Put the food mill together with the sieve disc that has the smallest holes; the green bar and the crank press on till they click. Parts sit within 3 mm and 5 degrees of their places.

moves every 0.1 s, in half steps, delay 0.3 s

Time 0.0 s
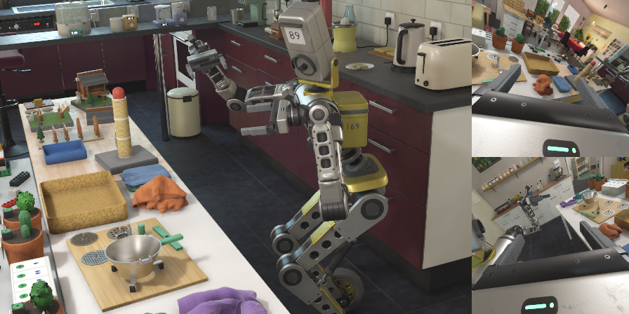C521 R472630796522517404404519482110e496678874 L500642687403512520516473595110e563707670

hold
B500500503
B500500509
B501500518
B502500528
R500500498 B502500537
L502500498 B502500546
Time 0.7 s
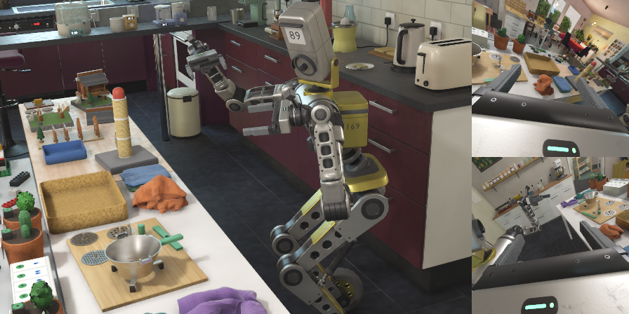C521 R472630795523517404404519480110e495678873 L502642685402512518515473595110e565707670

B503500553
B503500560
L500500500 B503500565
B504500570
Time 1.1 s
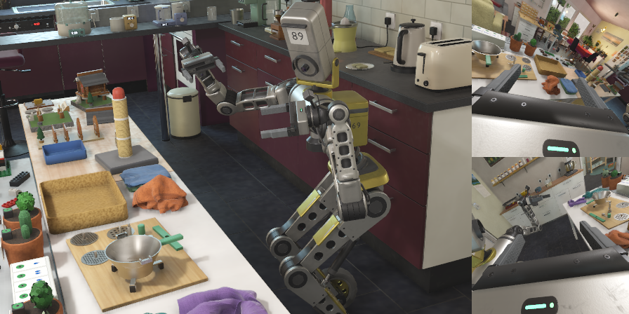C521 R471630779537517409408519467110e482678859 L517642675401512504501473596110e581707670

R500500498 B504501575
B504501578
B504500580
B504500581
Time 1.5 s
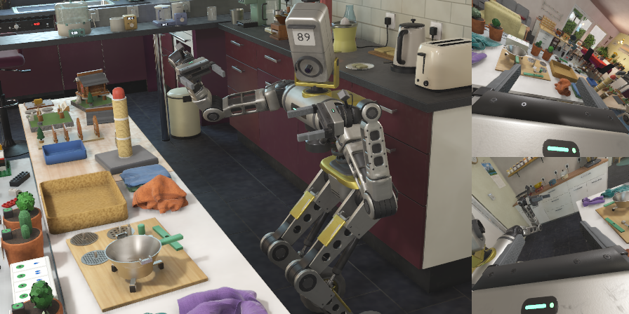C521 R473630760553517417415519450110e471678844 L537642666402512486483473595110e598707672

L500500500 B504500580
B504500578
B504500576
B504501573
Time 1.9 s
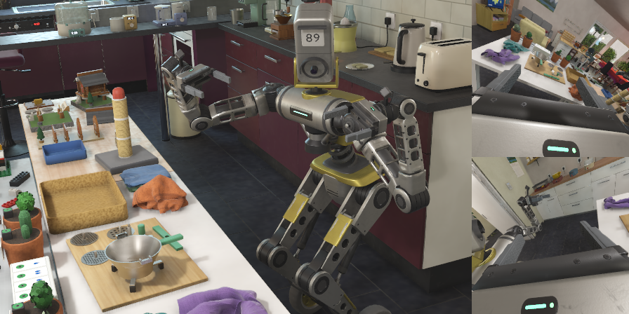C521 R481630735571517432430519431110e459678816 L566642660408512463461473588110e624707680

B504501568
B503500563
B503500556
B502500549
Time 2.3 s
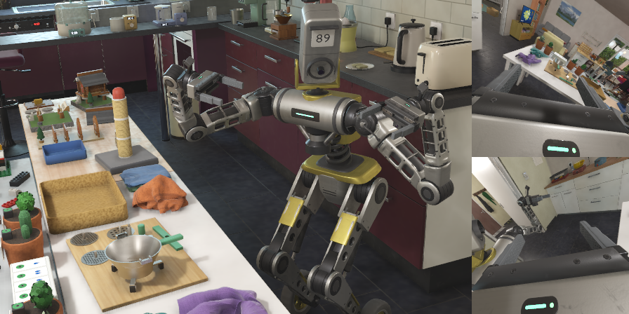C521 R494630714585517450448519417110e454678787 L594642660419512443442473577110e646707693

R498500500 L498500498 B502500541
L498500500 B502500532
L498500500 B502500523
B501500514
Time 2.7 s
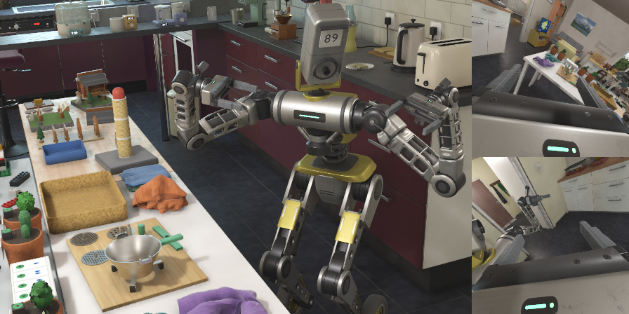C521 R506630701592517465462520410110e455678766 L613642664429512430430473566110e660707707

R498500502 L498500500
B507500500
B519500499
B532500499
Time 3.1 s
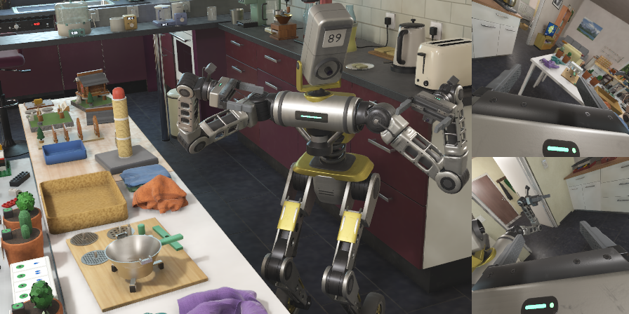C521 R511630697594517471468519407110e456678756 L620642667434512426426473562110e665707713

B543500499
B551500499
B558500499
B562500499
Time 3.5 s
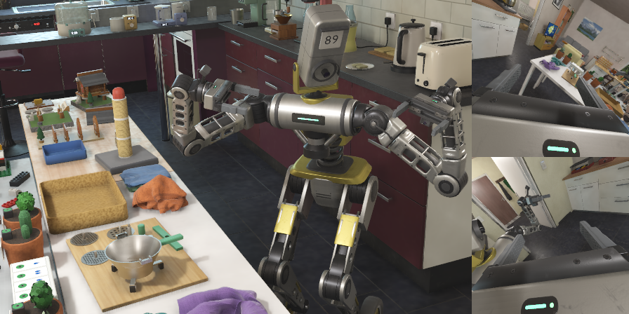C521 R505630687594517470467519408110e450678746 L614642656434512426426473562110e659707702

B564500499
B562500499
B558500498
B552500498
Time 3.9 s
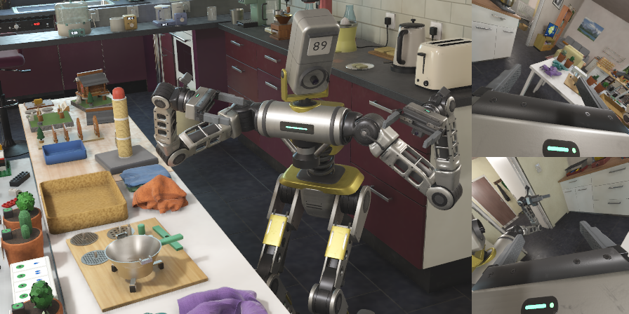C521 R493630666594517470467519408110e441678729 L603642635433512426426473562110e650707685

B543500499
B533500500
B521500500
B509500500
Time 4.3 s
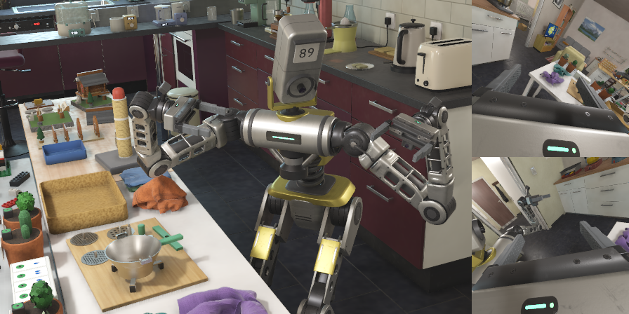C521 R481630644594517470466520408110e428678707 L590642613433512427427473562110e637707661

hold
hold
hold
hold
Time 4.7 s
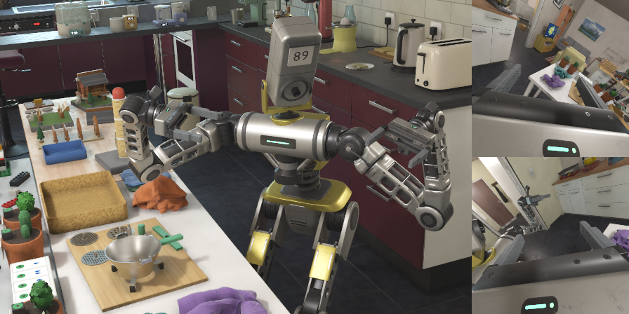C521 R477630638594517470467520408110e423678698 L586642606433512427427473562110e632707652

R484510503504504502497
R466522504506510504490
R440538508512518507500
R423552511517526511493
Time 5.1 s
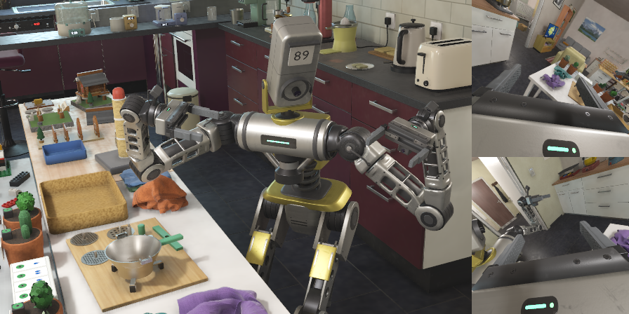C521 R477630638594517469466520408108e424678698 L587642606433512427427473562110e633707653

R415556513519528513500
R417556511521528513494
R420552509521530513500
R423550511521530513495
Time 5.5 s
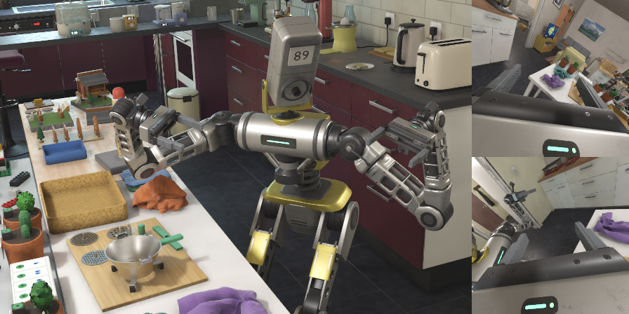C521 R463639640586527457451526417093e418680708 L587642606433512427427473562110e633707653

R427548511521530513500
R431546510521530513495
R435544510519530515500
R435542510519530515495
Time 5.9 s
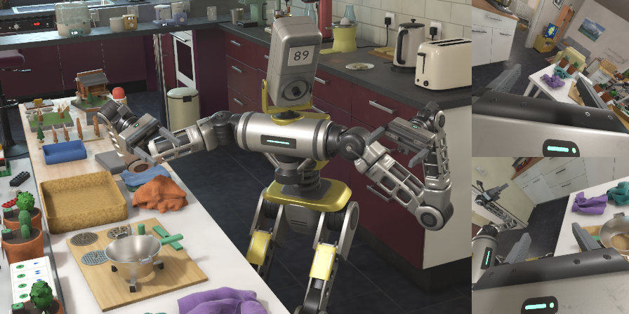C521 R446651643572542445432533435082e413680721 L587642606433512427427473562110e633707653

R435542510521530513500
R435542510521530513495
R435540512521530513500
R435540512521530513495
